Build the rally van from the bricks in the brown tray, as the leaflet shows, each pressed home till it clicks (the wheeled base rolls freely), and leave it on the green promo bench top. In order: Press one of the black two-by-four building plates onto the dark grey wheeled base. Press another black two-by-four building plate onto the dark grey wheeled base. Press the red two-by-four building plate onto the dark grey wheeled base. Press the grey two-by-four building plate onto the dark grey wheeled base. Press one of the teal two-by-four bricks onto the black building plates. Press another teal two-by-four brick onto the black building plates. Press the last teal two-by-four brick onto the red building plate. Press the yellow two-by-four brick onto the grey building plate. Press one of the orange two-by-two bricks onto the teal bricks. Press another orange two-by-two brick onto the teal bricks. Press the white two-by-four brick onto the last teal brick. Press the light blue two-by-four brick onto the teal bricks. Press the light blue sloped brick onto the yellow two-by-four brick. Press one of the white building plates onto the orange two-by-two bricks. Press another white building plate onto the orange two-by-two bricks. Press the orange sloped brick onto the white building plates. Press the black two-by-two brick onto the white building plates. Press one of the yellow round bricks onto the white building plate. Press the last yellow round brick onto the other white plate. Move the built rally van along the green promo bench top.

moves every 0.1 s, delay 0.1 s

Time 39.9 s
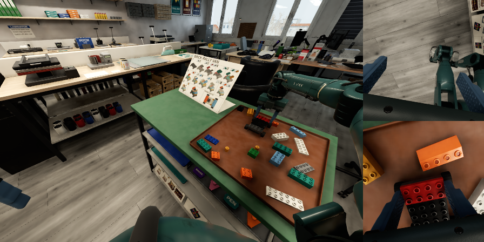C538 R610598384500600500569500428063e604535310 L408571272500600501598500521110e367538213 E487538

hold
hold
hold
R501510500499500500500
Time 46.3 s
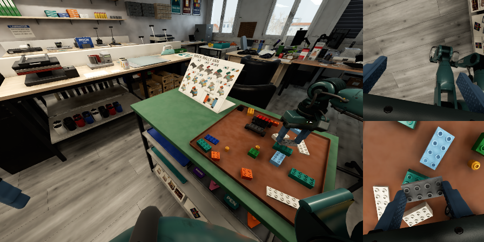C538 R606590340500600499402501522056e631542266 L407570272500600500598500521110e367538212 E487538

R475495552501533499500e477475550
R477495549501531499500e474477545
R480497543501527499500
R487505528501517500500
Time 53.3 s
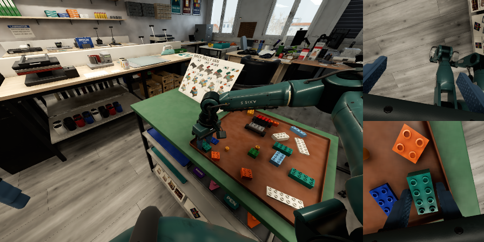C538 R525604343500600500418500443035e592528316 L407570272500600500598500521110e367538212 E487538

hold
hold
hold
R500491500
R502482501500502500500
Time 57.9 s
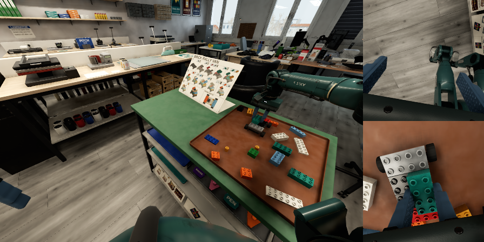C538 R599595379499600500431499572030e609531306 L408571273500600501598500521110e367538213 E487538

R501509501
R501502501500500500510
R500500501
hold
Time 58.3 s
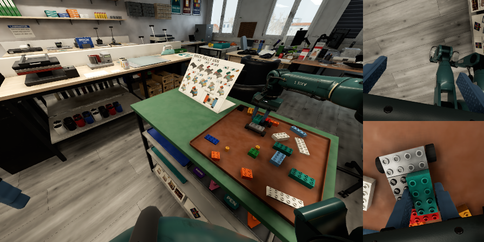C538 R599595378498600500431499572040e609531304 L407570272500600500598500521110e367538212 E487538

hold
R500498500
R500490500
R500479498
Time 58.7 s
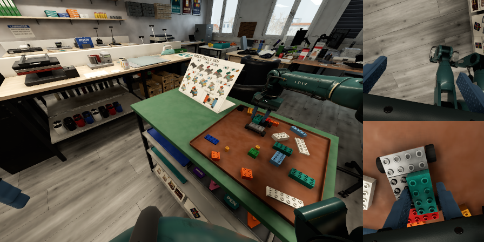C538 R599594378499600499431499572040e609531304 L407570272500600500598500521110e367537212 E487538

R501469490
R502467479500500500527
R503482462
R504500447
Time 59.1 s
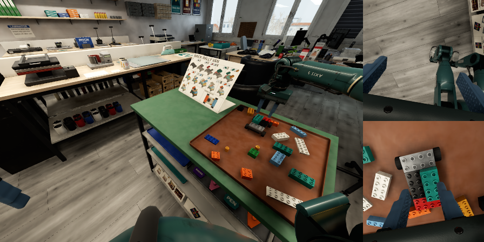C538 R599582372499600500431499572046e613527300 L407570272500600500598500521110e367538212 E487538

R505510440
R505512440
R505512440
R505511440
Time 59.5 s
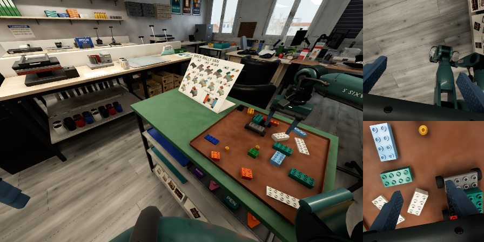C538 R602585347499600501431499572067e627535279 L407570272500600500598500521110e367538212 E487538

R505511441e511533449
R505511441e506535448
R503511444
R504510449e498521451
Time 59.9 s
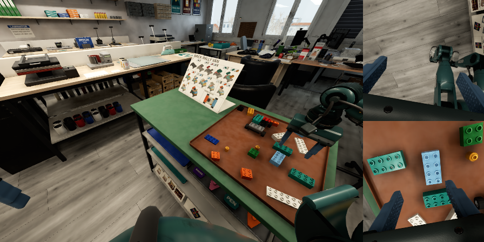C538 R604590322500600501431499572067e632549256 L407570272500600500598500521110e367538212 E487538

R504508461e497508461
R503505473e498499471
R501503486
hold
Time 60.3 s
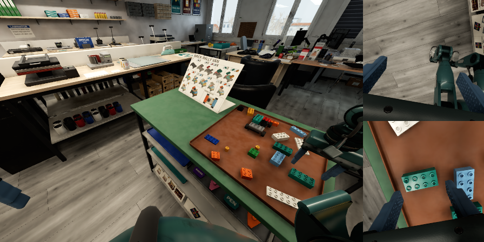C538 R605592307500600501431499572067e631554238 L407570272500600500598500521110e367537212 E487538

hold
R500500500
hold
hold
R501500500
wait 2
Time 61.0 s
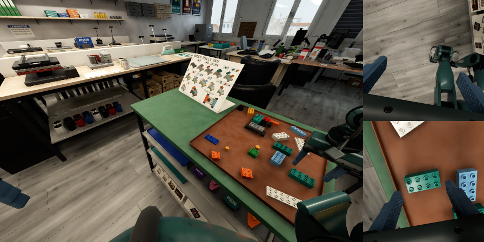C538 R606592306500600500431500572067e631554237 L407570272500600500598500521110e367537212 E487538

hold
R501507500500500500507e500496498
R501515500e501491494
R501520499
R501521500
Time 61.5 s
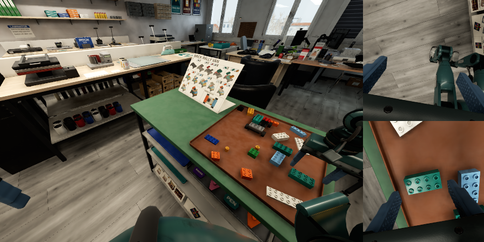C538 R606596306500600500431500572074e631552236 L407570272500600500598500521110e367538212 E487538

R500519500
R500515500
R500508499
R500502500
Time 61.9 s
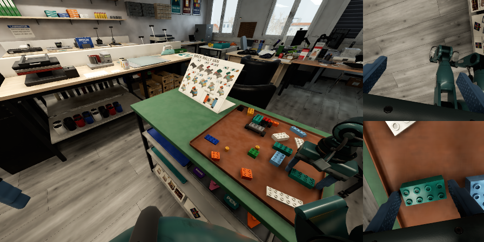C538 R606604306500600500431500572074e631551235 L407570272500600500598500521110e367538212 E487538

hold
R500500500500500500460
R500500500500500500460
R500500500500500500460
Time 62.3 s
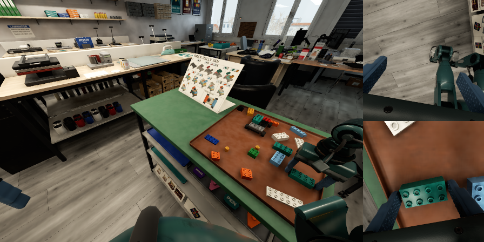C538 R606605306500600500431500572069e631551235 L407570272500600500598500521110e367538212 E487538

R500500500500500500490
R500500500500500500490
R500500500500500500490
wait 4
R500490500
R500480502500499500500
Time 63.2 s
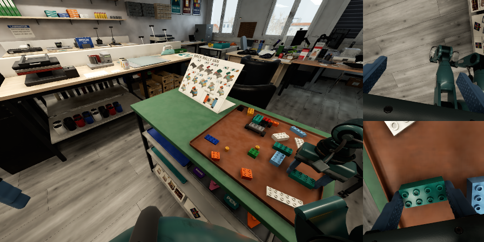C538 R606605306500600500431500572062e631551235 L407570272500600500598500521110e367538212 E487538

R499473512500492500500
R500471523500485500500e504496527
R500479535500477500500e504493537
R499488543500471500500
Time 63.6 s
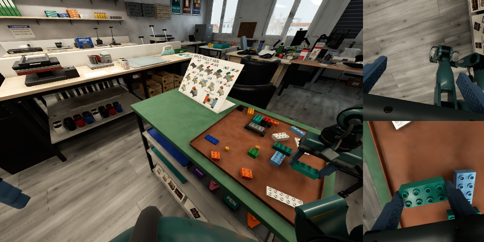C538 R606594311500600500423500564062e632550241 L407570272500600500598500521110e367538212 E487538

R499493547500468500500
R499494547501468500500
R500494547501468500500
R500493547501468500500
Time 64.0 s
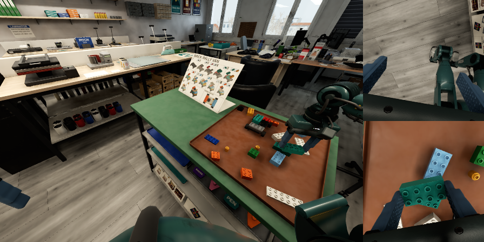C538 R605590330499600499403500523062e632543261 L407570272500600500598500521110e367538212 E487538

R500493547501468499500
R499493547501468499500
R499493548501468500500
R500493547501468500500e478486541
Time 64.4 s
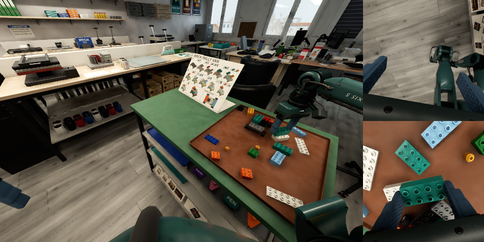C538 R605586351500600500403500476062e627537279 L407570272500600500598500521110e367538212 E487538

R501494544501470500500e477487536
R500495538501474499500e477490532
R500504525501483499500
R501511512500491500500
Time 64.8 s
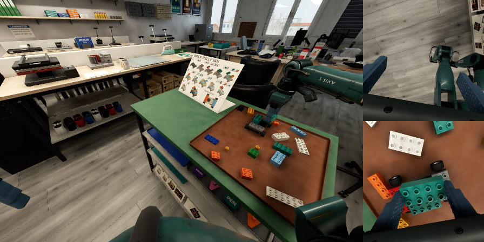C538 R604584369500600500423499436062e617532295 L407570272500600500598500521110e367538212 E487538

R502510504500497500500
hold
hold
hold
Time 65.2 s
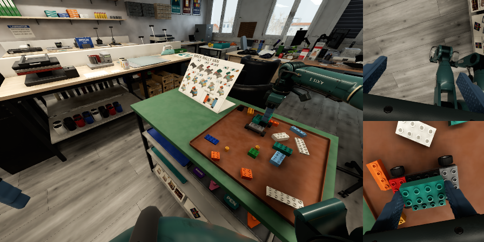C538 R604587373500600500428500430062e615533298 L407570272500600500598500521110e367538212 E487538

R501501499
R501503498499501499500
R501507498
R500511500
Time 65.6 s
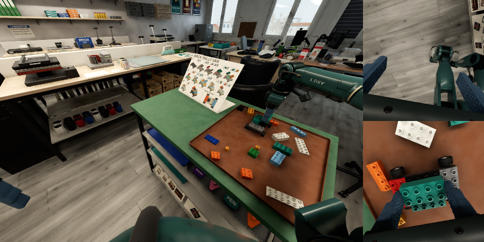C538 R605588372500600500428500431062e615533298 L407570272500600500598500521110e367538212 E487538

R500510501
R499508501
R499506500
R500506500
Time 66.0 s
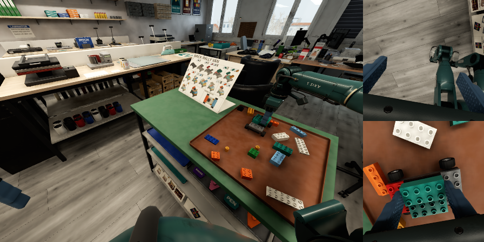C538 R605592373501600499427500431062e615534298 L407570272500600500598500521110e367538212 E487538

R500508500
R500511500499500500500
R501517500
R501521500
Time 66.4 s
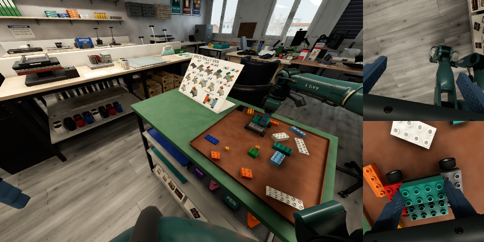C538 R605593373501600499427500431062e615535299 L408570272500600500598500521110e367538213 E487538

R501521500498500500500
hold
hold
hold
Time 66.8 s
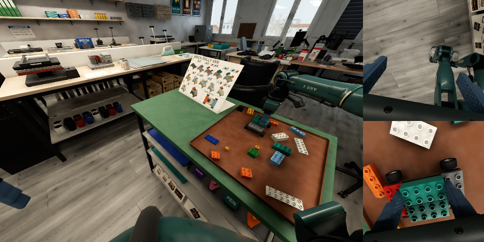C538 R605594374501600499428500431062e615535300 L408571273500600501598499521110e368538213 E487538

R501510500499500500500
R501502500499500500510
R501501500
R500500499500500500500
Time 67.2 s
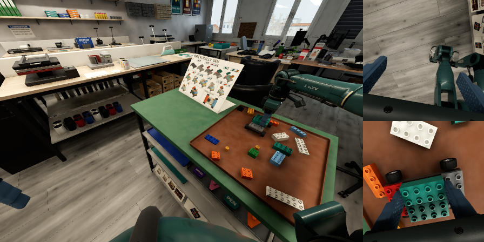C538 R605594373501600499428500431063e614535299 L407570272500600500598500521110e367538212 E487538

hold
R500498500
R500494501
R500488501
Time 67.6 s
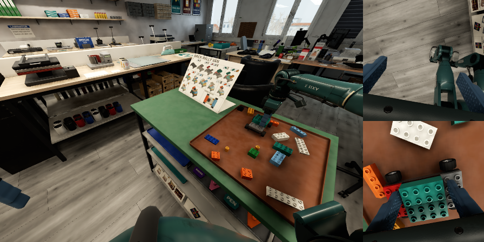C538 R605594372501600499428500431072e615535299 L407570272500600500598500521110e367538212 E487538

R500481500
R500477500501500501500
R499479500
R499485500
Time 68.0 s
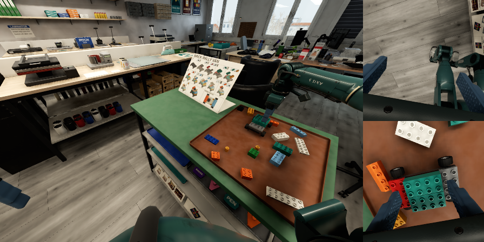C538 R605586373500600500428500431072e615533298 L407570272500600500598500521110e367538212 E487538

R500493500
hold
hold
hold
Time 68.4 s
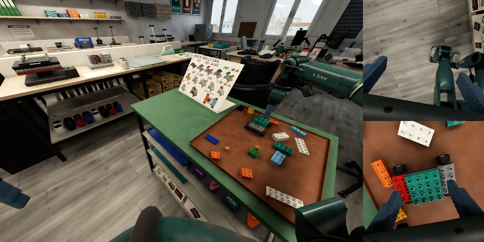C538 R604582373500600500428500431072e615532298 L407570272500600500598500521110e367538212 E487538

B497499502
B491496507
B483491514
B474487522
B466483529
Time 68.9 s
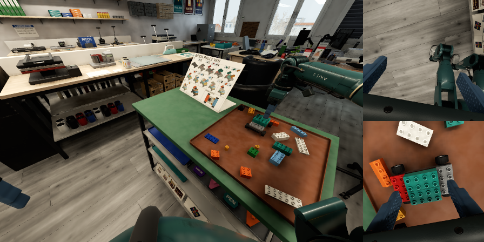C538 R605582373500600500428500431072e615532298 L408570272500600500598500521110e367538212 E487538

B459479536
B453475541
B447472546
B444470548
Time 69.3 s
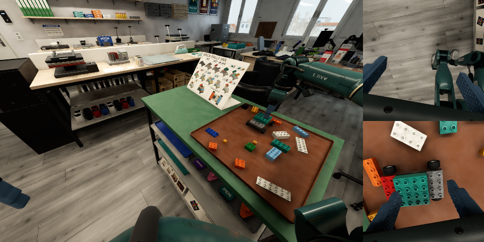C538 R605582373500600500428500431072e615532298 L408570272500600500598500521110e367538212 E487538

B441468551
B440467553
B440467553
B441468551
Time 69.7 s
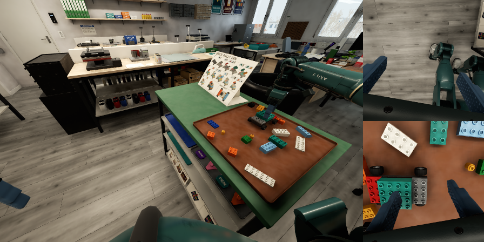C538 R604582373500600500428500431072e615532298 L407570272500600500598500521110e367538212 E487538

B444470549
R500500501 B448472546
B453475541
B459479535
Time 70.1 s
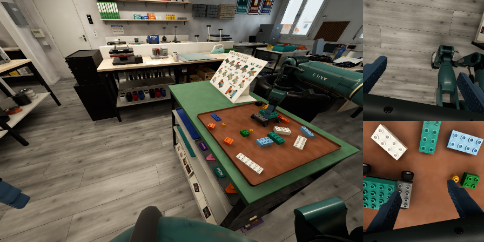C538 R604582373500600500428500431072e615532298 L407570272500600500598500521110e367538212 E487538

B466482530
B473486523
B481491516
B491496508
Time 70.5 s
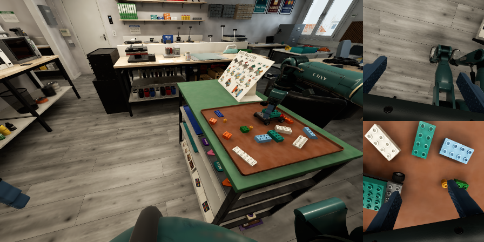C538 R604582373500600500428500431072e614532298 L407570272500600500598500521110e367538212 E487538

B498498503
B499497502
B498494505
B496490508
